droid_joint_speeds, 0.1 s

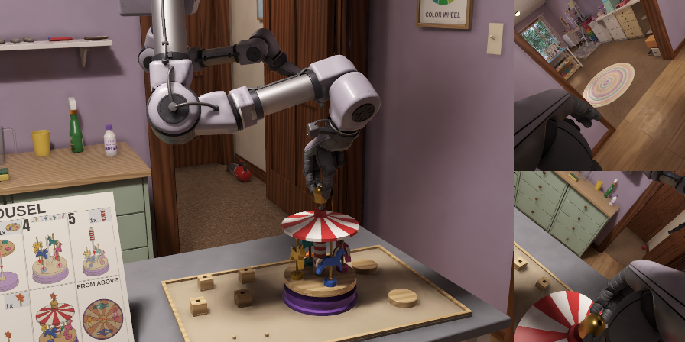R joints -5 24 113 63 -108 -89, 317 -283 246, 2 -1 -100, -34 94 -1, 21, tips 15 27 124, 22 64 125, 5 62 125, -12 43 56, -28 40 51. L joints -29 31 131 12 -59 25, 359 351 311, 7 0 -100, -100 -2 -7, 96, tips 15 12 123, 26 -105 124, 5 -106 125, -16 -106 122, -40 -102 103. Torso joints 736. Base. Camera 139 -1402 612, 4 96 -28, 100 -5 -2

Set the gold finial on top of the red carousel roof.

[0.01, -0.05, -0.07, -0.07, 0.01, -0.07, 0.93, 0.000, 0.000, 0.000, 0.000, 0.000, 0.000, 0.000, 0.000, 0.000, 0.000, 0.000, 0.000, 0.000, 0.000, 0.000, 0.01, -0.03, 0.00, 0.00, -0.01, -0.02, 0.00, 0.000, 0.000, 0.000, 0.000, 0.000, 0.000, 0.000, 0.000, 0.000, 0.000, 0.000, 0.000, 0.000, 0.000, 0.000, 0.000, 0.000, 0.000, 0.00]
